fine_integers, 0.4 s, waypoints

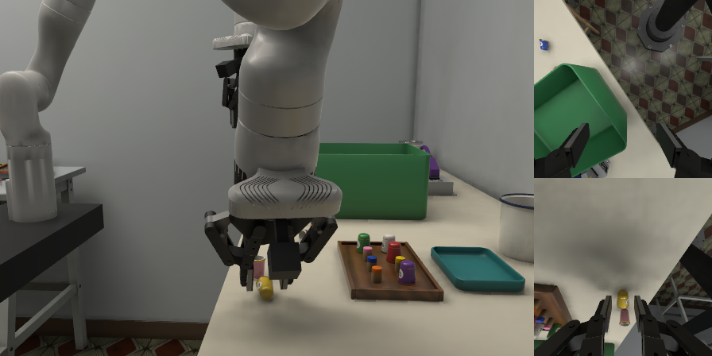R 626 -204 39, -8 43 -90, -98 -18 0, 31. L 572 264 167, 2 -8 -100, -83 55 -6, 85. Camera 654 -689 232, -6 98 -19, 100 6 0
62626,-20406,3910,-21534,18034,5004,3147,57167,26392,16670,14755,-27452,1170,8540

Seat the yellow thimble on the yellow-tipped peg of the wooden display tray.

62522,-20393,2798,-21581,18076,4839,1346,57168,26387,16675,14755,-27453,1171,8540
